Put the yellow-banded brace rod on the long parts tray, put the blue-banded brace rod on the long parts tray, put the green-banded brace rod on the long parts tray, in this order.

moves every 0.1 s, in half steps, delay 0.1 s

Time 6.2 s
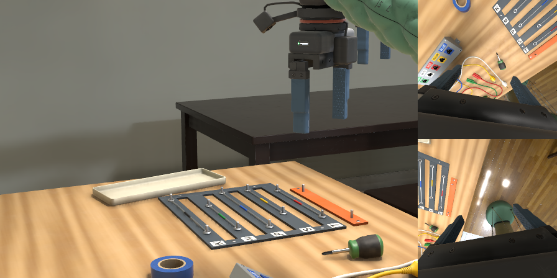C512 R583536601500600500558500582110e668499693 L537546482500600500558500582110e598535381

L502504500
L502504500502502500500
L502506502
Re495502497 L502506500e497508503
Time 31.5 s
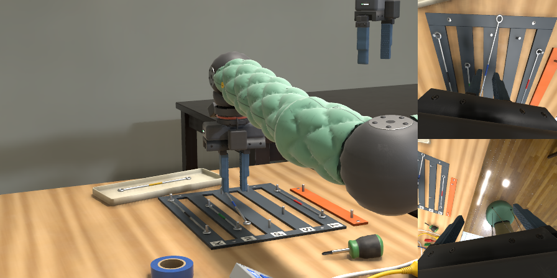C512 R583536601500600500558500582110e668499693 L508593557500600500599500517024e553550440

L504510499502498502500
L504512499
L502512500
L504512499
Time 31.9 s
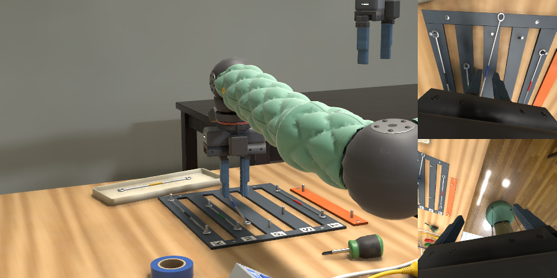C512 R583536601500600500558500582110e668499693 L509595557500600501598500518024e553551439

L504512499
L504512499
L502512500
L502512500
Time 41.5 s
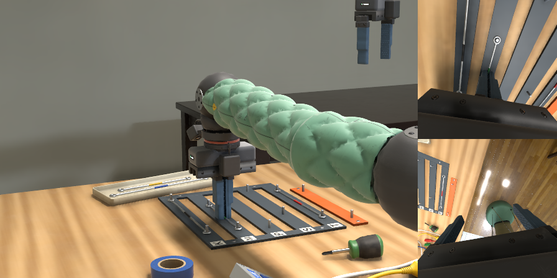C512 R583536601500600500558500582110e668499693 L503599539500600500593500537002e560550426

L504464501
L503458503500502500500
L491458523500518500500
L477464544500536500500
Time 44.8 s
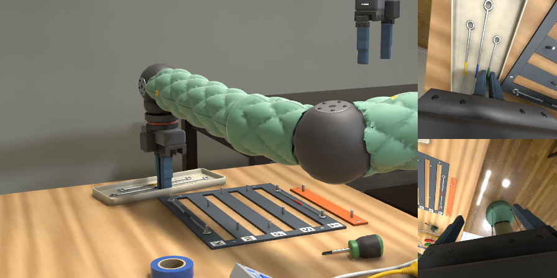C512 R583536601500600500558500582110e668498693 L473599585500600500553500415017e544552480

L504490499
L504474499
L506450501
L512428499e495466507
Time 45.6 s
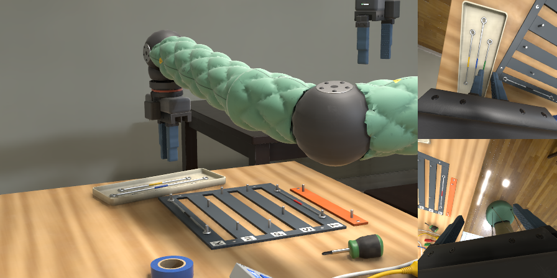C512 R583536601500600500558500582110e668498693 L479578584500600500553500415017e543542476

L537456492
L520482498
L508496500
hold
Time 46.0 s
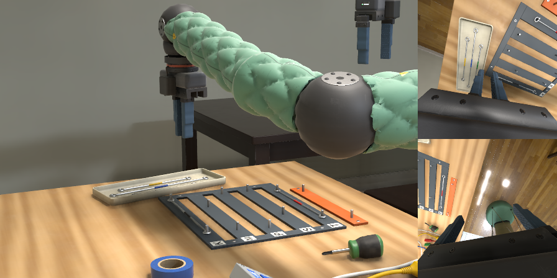C512 R583536601500600500558500582110e668499693 L484571582500600500553500415017e543541474

hold
hold
hold
hold
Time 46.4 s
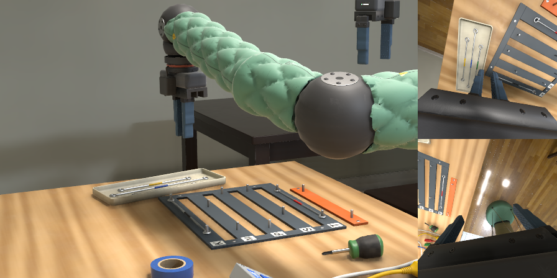C512 R583536601500600500558500582110e668499693 L484571582500600500553500415017e544541474

hold
hold
hold
hold
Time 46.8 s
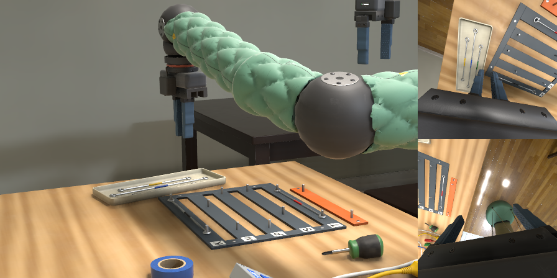C512 R583536601500600500558500582110e668499693 L484571582500600500553500415017e543541474

done
